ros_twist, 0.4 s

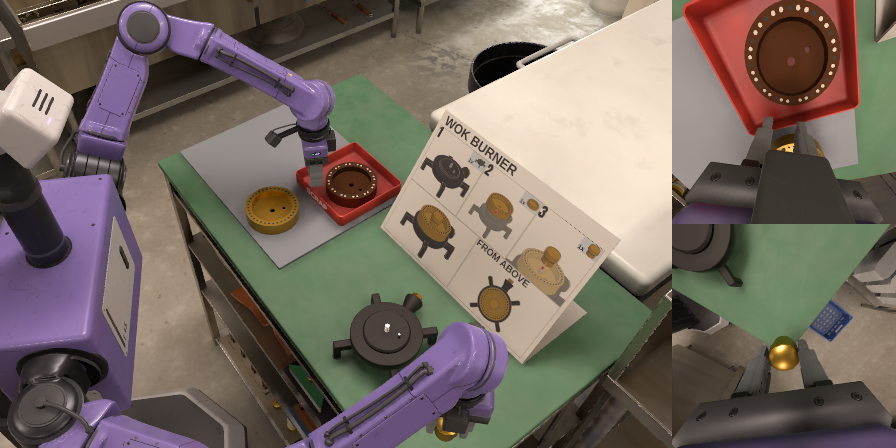R 630 -300 150, 1 0 -100, 95 -30 0, 39. L 502 333 76, 1 0 -100, 0 -100 0, 32. Base. Camera 408 -650 1056, 9 64 -76, 99 -14 0

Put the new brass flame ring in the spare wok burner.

right_twist: {linear: {x: 0.000, y: 0.000, z: 0.000}, angular: {x: 0.00, y: 0.00, z: 0.00}}
right_gripper: {position: 0.000}
left_twist: {linear: {x: -0.189, y: -0.143, z: -0.002}, angular: {x: 0.00, y: 0.00, z: -0.51}}
left_gripper: {position: 0.032}
cmd_vel: {linear: {x: 0.000, y: 0.000}, angular: {z: 0.000}}
